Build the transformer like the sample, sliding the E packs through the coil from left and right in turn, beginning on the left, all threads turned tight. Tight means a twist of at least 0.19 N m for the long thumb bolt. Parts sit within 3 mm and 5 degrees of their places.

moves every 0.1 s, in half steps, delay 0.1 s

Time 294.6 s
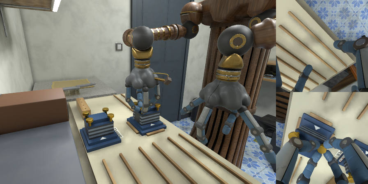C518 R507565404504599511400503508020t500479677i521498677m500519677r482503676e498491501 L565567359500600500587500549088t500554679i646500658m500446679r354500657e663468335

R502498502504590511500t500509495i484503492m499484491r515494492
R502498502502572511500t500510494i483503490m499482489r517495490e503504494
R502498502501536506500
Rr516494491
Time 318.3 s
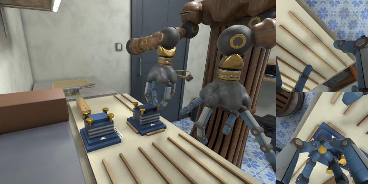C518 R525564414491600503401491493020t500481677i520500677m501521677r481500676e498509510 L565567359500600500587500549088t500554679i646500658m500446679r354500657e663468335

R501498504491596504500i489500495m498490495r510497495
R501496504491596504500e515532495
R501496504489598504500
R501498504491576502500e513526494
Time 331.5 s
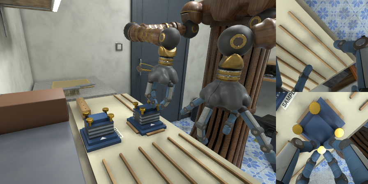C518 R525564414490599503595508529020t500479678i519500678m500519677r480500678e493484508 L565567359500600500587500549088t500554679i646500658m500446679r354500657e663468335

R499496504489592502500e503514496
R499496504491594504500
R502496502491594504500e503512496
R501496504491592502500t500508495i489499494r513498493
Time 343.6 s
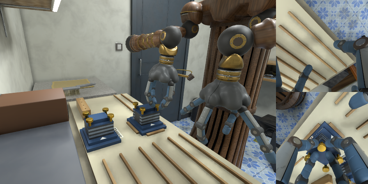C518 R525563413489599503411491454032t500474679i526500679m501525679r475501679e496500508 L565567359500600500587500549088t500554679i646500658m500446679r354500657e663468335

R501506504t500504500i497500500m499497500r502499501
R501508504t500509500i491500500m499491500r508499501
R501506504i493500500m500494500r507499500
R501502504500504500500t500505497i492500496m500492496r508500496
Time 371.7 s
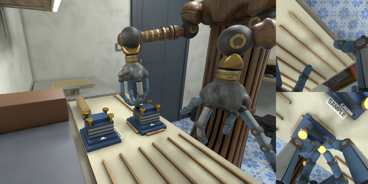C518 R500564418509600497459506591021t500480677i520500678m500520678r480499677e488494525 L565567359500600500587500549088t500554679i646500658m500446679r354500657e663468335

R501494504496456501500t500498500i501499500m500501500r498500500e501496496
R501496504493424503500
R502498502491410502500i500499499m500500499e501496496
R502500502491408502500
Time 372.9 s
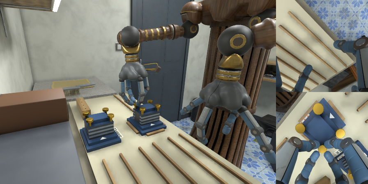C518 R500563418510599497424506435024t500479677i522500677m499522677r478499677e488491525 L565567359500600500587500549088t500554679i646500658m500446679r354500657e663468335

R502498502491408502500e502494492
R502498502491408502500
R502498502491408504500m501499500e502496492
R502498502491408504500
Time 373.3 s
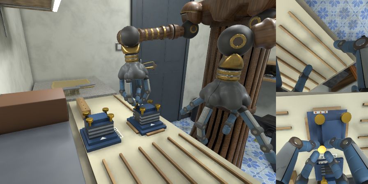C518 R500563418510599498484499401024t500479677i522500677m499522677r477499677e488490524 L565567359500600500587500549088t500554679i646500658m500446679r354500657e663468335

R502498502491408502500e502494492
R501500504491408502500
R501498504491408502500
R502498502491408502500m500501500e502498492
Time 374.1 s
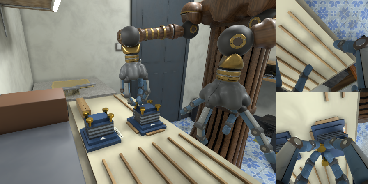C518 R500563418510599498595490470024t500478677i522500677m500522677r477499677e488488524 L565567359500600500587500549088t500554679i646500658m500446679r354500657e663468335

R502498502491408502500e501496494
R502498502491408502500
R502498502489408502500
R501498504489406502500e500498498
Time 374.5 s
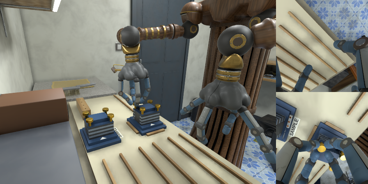C518 R500563418509600498591492540025t500478677i522500677m500522677r477499677e488489524 L565567359500600500587500549088t500554679i646500658m500446679r354500657e663468335

R501498504491408502500
R502498502491408504500
R502498502489408504500e501500496
R502498502489410502500t500497502i503500502m500502502r499501502
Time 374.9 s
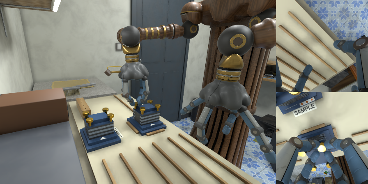C518 R500563418509600497535499594025t500478677i522500677m500522677r477499677e488488524 L565567359500600500587500549088t500554679i646500658m500446679r354500657e663468335

R501502504494440501500m500496502r504501502
R501506504498478500500m500491501r509501501
R500504502500498500500t500504499i494500498m500496498r505500498
R500500502500508500500t500509496i487500494m500492494r508500494
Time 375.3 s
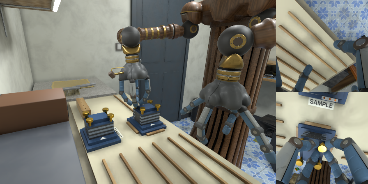C518 R500564418510599497508502600024t500476679i524500679m500519680r481500680e488488525 L565567359500600500587500549088t500554679i646500658m500446679r354500657e663468335

R500500502504538501500t500512495i483500492m500488491r512500491e502496492
R502498502506572499500t500508496i488500494m500490494r510500493
R502496502509590498500t500505498i491500496m500492496r508499496e503504494
R501496504509594496500t500506497i489500495m500490495r509499495
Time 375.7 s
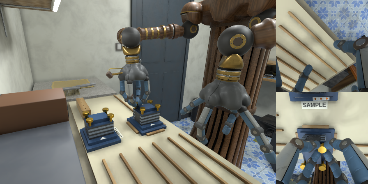C518 R500564418509600497544499590020t500480678i521500678m500519678r481501678e488488524 L565567359500600500587500549088t500554679i646500658m500446679r354500657e663468335

R501496504509594498500t500507496i487500493m500488493r512499493e501500494
R501498504509592498500t500508496
R501496504509592498500e502500492
R501496504509594498500
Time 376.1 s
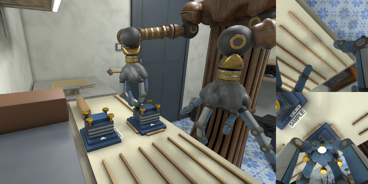C518 R500564418509600497592493538020t500480677i520501678m500519678r481501677e488489524 L565567359500600500587500549088t500554679i646500658m500446679r354500657e663468335

R501496504509594496500e503506494
R501496504509592496500
R503496505509592496500e502500490
R503496505509594496500
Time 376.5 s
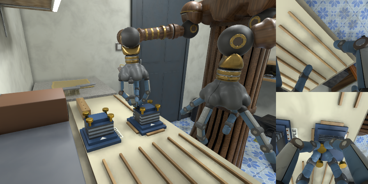C518 R500564418509600497594490468020t500480677i520501678m500520678r481501677e488489525 L565567359500600500587500549088t500554679i646500658m500446679r354500657e663468335

R503496505509594496500
R503496505509592496500e503506494
R503496505509592498500i487500493r511500494
R503496505509592498500e502502492
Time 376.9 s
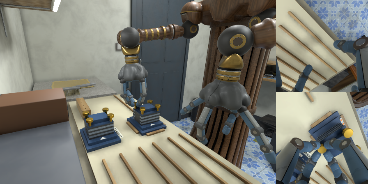C518 R500564418509600497550493414020t500481677i520501678m500520678r481501677e488490525 L565567359500600500587500549088t500554679i646500658m500446679r354500657e663467335

R504496503509592496500
R504496503509592496500e503506494
R504496503509594496500
R504496503509594496500i486501492r510499495e502500492
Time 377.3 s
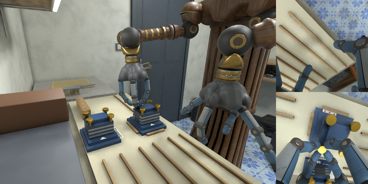C518 R500564418509600497472500404020t500480678i520501678m500520677r481501677e488491524 L565567359500600500587500549088t500554679i646500658m500446679r354500657e663468335

R504496503509592496500
R504496503509592498500
R504496503507592497500e502508498
R504496503507592495500
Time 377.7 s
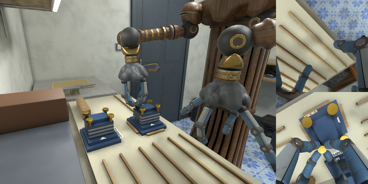C518 R500564418509600498421506438020t500480678i520501678m500519677r481501677e488492525 L565567359500600500587500549088t500554679i646500658m500446679r354500657e663468335

R504496503509594496500e503506496
R504496503509594498500
R504496503509592498500e503506496
R504496503507592497500
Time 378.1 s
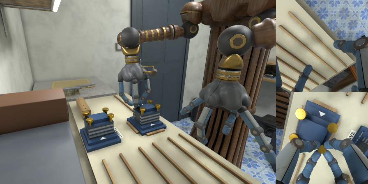C518 R500564418509600498401509505020t500480678i520501678m500519677r481501677e488493525 L565567359500600500587500549088t500554679i646500658m500446679r354500657e663468335

R504496503507592497500e502508498
R504496503507592495500m500489495
R504496503509594496500r510500496e502502492
R504496503509594498500
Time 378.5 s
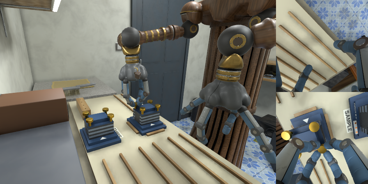C518 R500564418510599497429509569020t500480678i520501677m499519677r481501677e489495525 L565567359500600500587500549088t500554679i646500658m500446679r354500657e663468335

R504496503507568497500t499509495r510500495
R501496504502530498500
hold
hold
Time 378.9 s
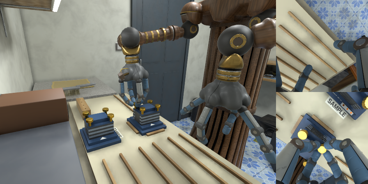C518 R500564418509600497462506592020t500480678i520501677m499519677r481501678e489496525 L565567359500600500587500549088t500554679i646500658m500446679r354500657e663468335

R504496503498496500500t499506497i490501495m500492496r507500496
R504494503498492500500t500502499i497500499m500498499r502500499
R502492502500490500500t500499500i501500500m500501500r499500500
R502492502498486500500t500499500i501500500m500501500r499500500
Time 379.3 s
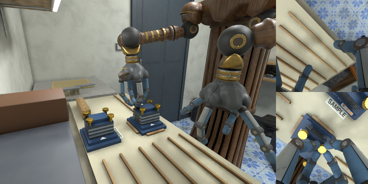C518 R500564418509600497459507591021t500480678i521501678m499520678r480501678e489495525 L565567359500600500587500549088t500554679i646500658m500446679r354500657e663468335

R502494502496456501500t500498500i501500500m500502500r498500500e501492496
R501496504493424503500t500497500i502500499r498500500
R502498502491410502500t500498500i501499499r498500500e501494496
R502500502491408502500
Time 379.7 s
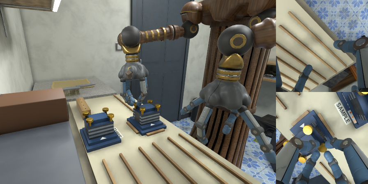C518 R500563418509600497426509566026t500477678i523502678m499522678r478501678e488494525 L565567359500600500587500549088t500554679i646500658m500446679r354500657e663468335

R500498502491406502500e501496494
R500498502491406502500e500490492
R500498502491408502500i499500500
R502498502491408502500i500500501r498500500e502496492
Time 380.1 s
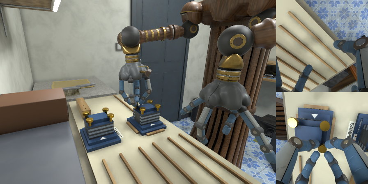C518 R500563418509600497400509501027t500477678i523501677m499523678r477501678e488492524 L565567359500600500587500549088t500554679i646500658m500446679r354500657e663468335

R502498502491408502500t500499500i501500501m501502500
R502498502491408502500t500498500i502500501r498500500e502494492
R502498502492408500500t500498501i502499501m501502501
R502496502491408502500
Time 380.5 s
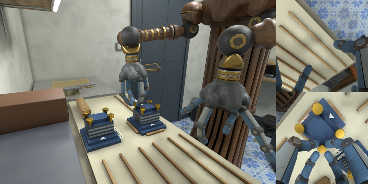C518 R500563418510600498424506435030t500475678i524501678m500524678r475501678e488491524 L565567359500600500587500549088t500554679i646500658m500446679r354500657e663468335

R501498504489408502500m500501501e501500496
R501498504491408502500i501500500r499499501
R501498504491408502500e501496494
R502498502491408502500
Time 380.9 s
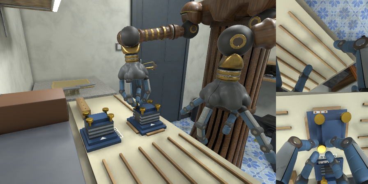C518 R500563418510599498484499401032t500474679i525500679m500525679r474500679e488491524 L565567359500600500587500549088t500554679i646500658m500446679r354500657e663468335

R500498502491408502500e501494494
R502498502491408502500
R502498502489408504500e501498496
R502500502489408502500
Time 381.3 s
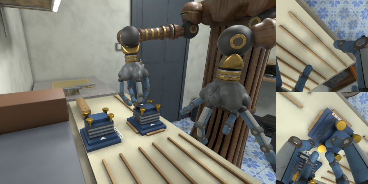C518 R500563418510599498552493415032t500474679i526500679m500525679r474500679e488490524 L565567359500600500587500549088t500554679i646500658m500446679r354500657e663468335

R499498504491408502500e501496494
R501498504491408504500
R502498502491408504500e501496494
R502498502491408502500
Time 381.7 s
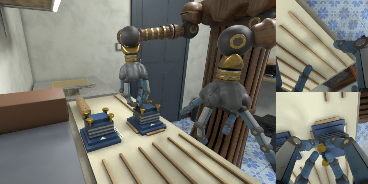C518 R500563418509600498595490470032t500474679i526500679m500525679r474500679e488489524 L565567359500600500587500549088t500554679i646500658m500446679r354500657e663468335

R502498502491406502500e502496492
R502498502489406502500
R502498502489408502500
R501498504491408502500e501496494
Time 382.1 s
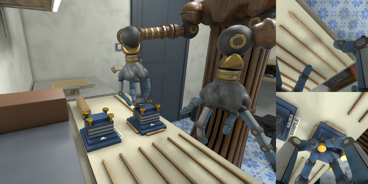C518 R500563418510600497591492541032t500474679i526500679m500525679r474500679e488489524 L565567359500600500587500549088t500554679i646500658m500446679r354500657e663468335

R501498504491408502500
R502498502489408502500
R502498502489408504500e501500496
R501498504491412504500t500502500i499500500m500498500r503500500
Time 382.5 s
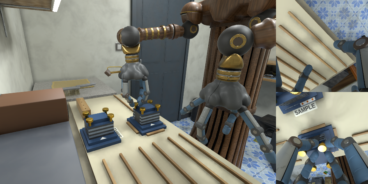C518 R500563418510599497542498591032t500474679i526500679m500525679r474500679e488488524 L565567359500600500587500549088t500554679i646500658m500446679r354500657e663468335

R501500504494440501500t500508500i493500500m500492500r508500500
R500506502498476500500t500512500i488500500m500489500r512500500
R500504502500500500500t500504498i494500498m500494497r506500497
R502502502500510500500t500505495i491500494m500489493r510500493
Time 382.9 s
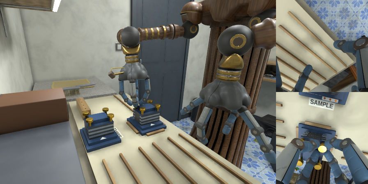C518 R500564418510600497508502600021t500481680i521500680m500521681r480500681e488489524 L565567359500600500587500549088t500554679i646500658m500446679r354500657e663468335

R501502504502538498500t500509493i485500490m500483489r515500490e501498496
R502498502506572499500t500511494i484500491m500482490r516500491
R502498502509590498500
R502496502509592498500t500510495e502500492
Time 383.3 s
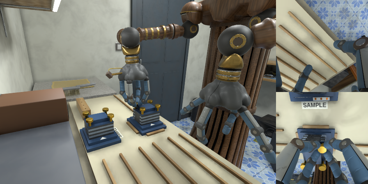C518 R500564418509600497552498585019t500481678i520500678m500520678r481500678e488489524 L565567359500600500587500549088t500554679i646500658m500446679r354500657e663468335

R501496504509592498500
R501498504509594498500
R501498504509594496500e503506494
R503496505509592496500
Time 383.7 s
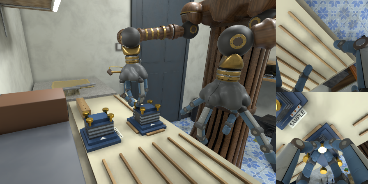C518 R500564418509600497592493538019t500481678i520500678m500520679r481500678e488489524 L565567359500600500587500549088t500554679i646500658m500446679r354500657e663468335

R504498503509592498500e503504493
R504498503509594498500
R504496503509594496500i484501491r514500492e502500490
R504496503509592496500
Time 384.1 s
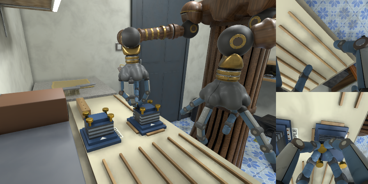C518 R500564418509600497591491460019t500481678i520499678m500520679r482500678e488490524 L565567359500600500587500549088t500554679i646500658m500446679r354500657e663468335

R504496503509592496500
R504498503509592496500e503506493
R504498503509592496500
R504496503509594496500e503506496
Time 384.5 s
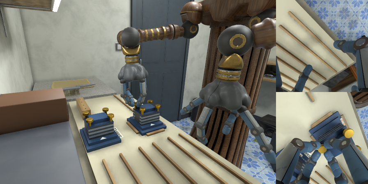C518 R499564418509600498551493414019t500481678i521499678m501520679r482500677e488491524 L565567359500600500587500549088t500554679i646500658m500446679r354500657e663468335

R504496503509594496500t500509495i483502490m499482489r513499493
R504496503509592496500e503506494
R504496503507592495500e501502496
R504496503507594495500
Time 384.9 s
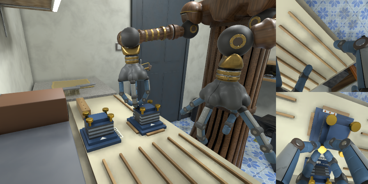C518 R500564418509600498482500402019t500481678i520500678m500519678r482499677e488491524 L565567359500600500587500549088t500554679i646500658m500446679r354500657e663468335

R504496503509594496500m500484491r513501494e503510494
R504496501509592496500
R504496501507592497500e502506498
R504496503507592497500
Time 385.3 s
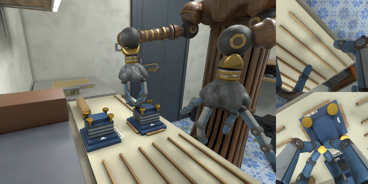C518 R500564418509600497416507445019t500480678i520500678m499519678r481499678e488493525 L565567359500600500587500549088t500554679i646500658m500446679r354500657e663468335

R504496503509592498500e503508494
R504496501509594496500e502502492
R502496500507594495500
R502496502507592497500
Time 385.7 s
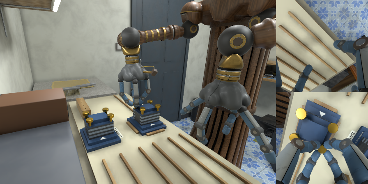C518 R500564418509600498401510505019t500481678i520500678m500519678r481500678e488494524 L565567359500600500587500549088t500554679i646500658m500446679r354500657e663468335

R502498502507592497500e503508496
R502498500507594497500
R502496500509594498500e503506493
R502498502509594496500i484504491r513497493
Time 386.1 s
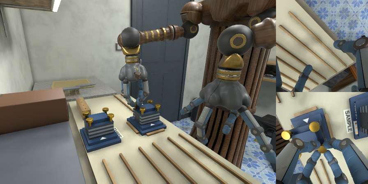C518 R500564418509600497428509569020t500481678i520497678m502520678r481502678e489495524 L565567359500600500587500549088t500554679i646500658m500446679r354500657e663468335

R502498502505570497500i484507491m496483490r514494492e505522495
R502498502502530500500i485508491m493483490r513492493
R502498502500506500500
Ri485510492m492483491r513491493
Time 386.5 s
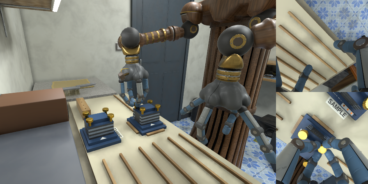C518 R500564418509600497461506592019t500481678i519496677m504519678r481504678e489498524 L565567359500600500587500549088t500554679i646500658m500446679r354500657e663468335

Ri485507492m495484491r513493493
R502496502t500504498i493504497m497492496r506496497
R502496502500496500500t500499500i500499500m501500500r500501500
R502494502500492500500i501499500m500501500r499500500
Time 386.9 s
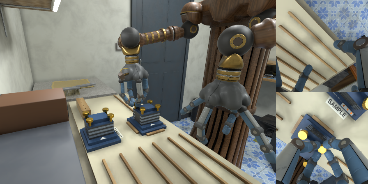C518 R500564418510599497460506591020t500481678i520497678m503520678r480503679e489498524 L565567359500600500587500549088t500554679i646500658m500446679r354500657e663468335

R502492502498492500500t500498500i502499500m500501500r499500500
R502492502496470501500i502500499m500501499r498500499
R501494504493436503500t500497500i502500499m500502499r498500499
R501496504491414502500t500498500i501500500e501496496
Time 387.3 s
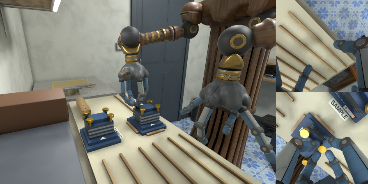C518 R500563418510599497443508582025t500478678i522496677m504523678r478503678e489498524 L565567359500600500587500549088t500554679i646500658m500446679r354500657e663468335

R501498504490408500500r498500500
R499498504490408500500t500499501i501502501m498501501r497498501e499490494
R500498502489408502500t500498501i502503501m497501501
R500496502489406502500i502503501r498498501
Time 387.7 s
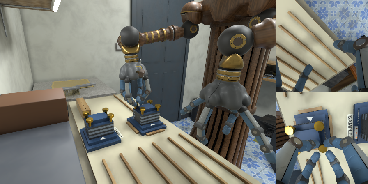C518 R500563418511599497404511525029t500476678i523497678m503525679r476502678e489496525 L565567359500600500587500549088t500554679i646500658m500446679r354500657e663468335

R503496505489406502500i502502501m498501500r499498500e500496498
R502496502489410502500t500499500
R502498502492440500500
R502500502
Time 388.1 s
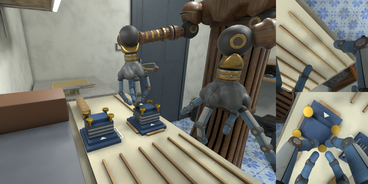C518 R500563418512599496411509456031t500475679i525500679m500525679r475500679e489496525 L565567359500600500587500549088t500554679i646500658m500446679r354500657e663468335

R499498504500496500500e500490492
Re500490490
hold
hold
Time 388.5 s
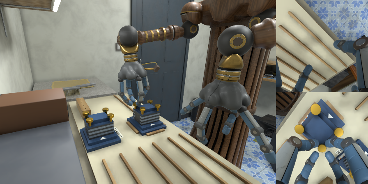C518 R500563418512599497411509454032t500474679i525500679m500526679r474500679e488494525 L565567359500600500587500549088t500554679i646500658m500446679r354500657e663468335

R502498502
hold
R502500502
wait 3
R499502504
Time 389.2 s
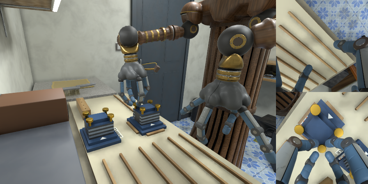C518 R500563418512599497411509455032t500474679i525500679m500526679r474500679e488494525 L565567359500600500587500549088t500554679i646500658m500446679r354500657e663468335

R499506506500500502500t500503500i497500500m500497500r502500500
R499508504t500508500i492500500m500492500r508500500
R502506502t500511500i489500500m500489500r511500500
R502502502500504500500t500504498i494500497m500494497r506500497
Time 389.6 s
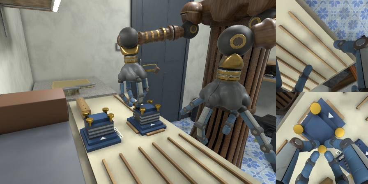C518 R500564418511599497411509455021t500480680i521500680m500521680r479500679e489495525 L565567359500600500587500549088t500554679i646500658m500446679r354500657e663468335

R501502504500512500500t500506495i489500493m500489493r510500494
R501502504504542499500t500512491i481500487m500482487r517500488
R501500504509574498500t500513492i479501488m500480488r518499489e503506493
R502498502511588496500i479502488m498481489
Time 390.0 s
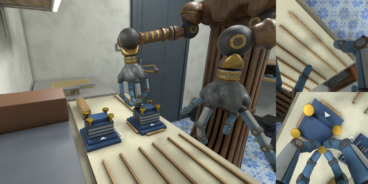C518 R500565418511599497402511484019t500481678i520497678m504519678r482503677e489496525 L565567359500600500587500549088t500554679i646500658m500446679r354500657e663468335

R500498502511590498500i480505488m494482490r516495491e503506493
R500496502511590498500i480508488m492482489r516492490
R499496504509584498500i481511489m490483490r516489491e502508498
R499496504504552499500i483513490m488483490r516486490
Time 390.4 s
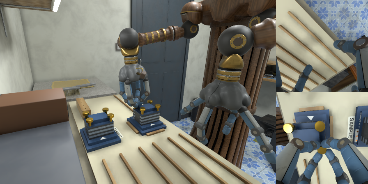C518 R500565418512599497413512549018t500481677i517493677m507518677r482507677e489498525 L565567359500600500587500549088t500554679i646500658m500446679r354500657e663468335

R501496504502518500500i484514490m487483490r517485490
R501496504500504500500i484515490m487483490r517484490
Ri484516490m486483490r517483489
R501496506500504500500
